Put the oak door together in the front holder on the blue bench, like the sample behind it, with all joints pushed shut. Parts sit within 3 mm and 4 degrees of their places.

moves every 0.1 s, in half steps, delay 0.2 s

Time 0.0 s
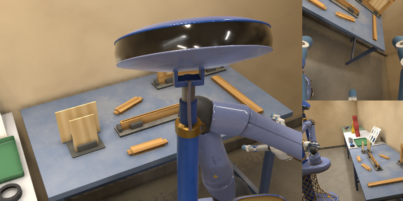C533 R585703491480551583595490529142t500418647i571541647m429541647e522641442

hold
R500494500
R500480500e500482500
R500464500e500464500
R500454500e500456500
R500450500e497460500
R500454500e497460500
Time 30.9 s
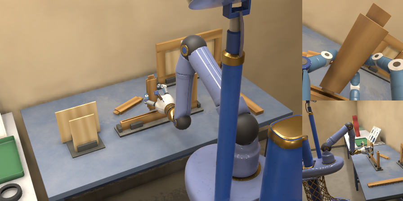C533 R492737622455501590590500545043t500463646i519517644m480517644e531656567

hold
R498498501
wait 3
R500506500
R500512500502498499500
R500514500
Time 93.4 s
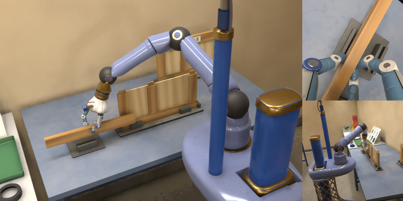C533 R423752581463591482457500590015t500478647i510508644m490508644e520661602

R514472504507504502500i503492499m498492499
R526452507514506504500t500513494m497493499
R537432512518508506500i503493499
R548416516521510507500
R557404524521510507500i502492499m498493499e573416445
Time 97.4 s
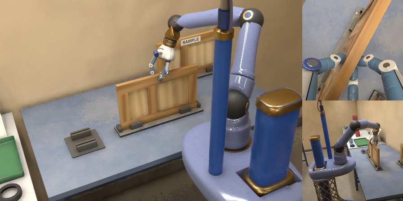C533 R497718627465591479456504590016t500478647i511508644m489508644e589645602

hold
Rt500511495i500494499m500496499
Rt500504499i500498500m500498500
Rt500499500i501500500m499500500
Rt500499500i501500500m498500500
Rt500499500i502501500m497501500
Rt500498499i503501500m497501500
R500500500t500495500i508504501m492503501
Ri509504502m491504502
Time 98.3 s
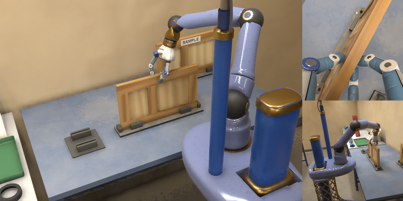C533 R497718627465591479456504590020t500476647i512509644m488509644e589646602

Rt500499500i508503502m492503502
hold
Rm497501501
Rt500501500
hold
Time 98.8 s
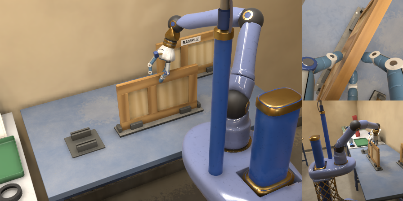C533 R497718627465591479456504590036t500472647i522513646m478513646e589646602

Ri501500500
hold
R500494500501500502500t500498500i503502500m497501500
R502468496506500501500t500492500i507504500m492504500
R504438489513502500500t500487500i512507500m488507500
R508422478530506496500t500486500i513507500m487507500e507438415
R511418466546508497500m491505500e509424376
R513426452553512496500e511430356
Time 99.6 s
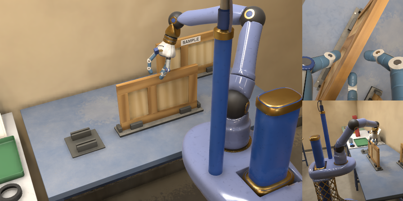C533 R497711626464592484457499590052t500465647i529517647m471517647e590641597

R513442442550514496500e518456368
R521458443542512498500
R529468449534510501500
R521480471520506502500
R507492489
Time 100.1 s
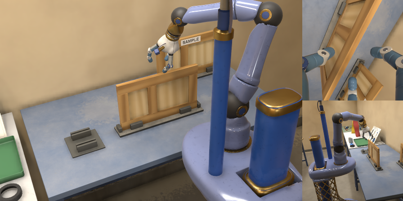C533 R502693614468589532467457584071t500456647i538521646m462522647e599628562

hold
hold
hold
hold
hold
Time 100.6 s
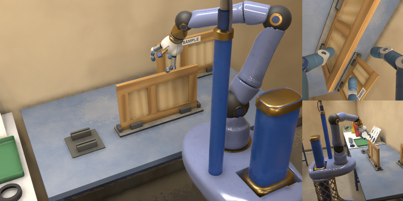C533 R504691611468587538469452582071t500456647i538521646m462522646e601628560

hold
hold
hold
hold
hold
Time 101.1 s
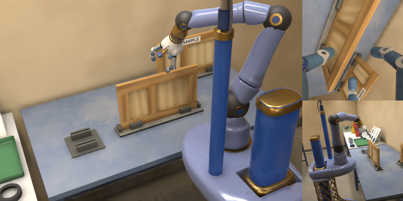C533 R504691611468587538468452582071t500456647i538521646m462522646e601629560

hold
hold
hold
hold
hold
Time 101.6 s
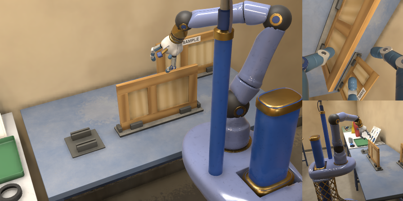C533 R504691611468587538468452582071t500456647i538521646m462522646e601629560

done
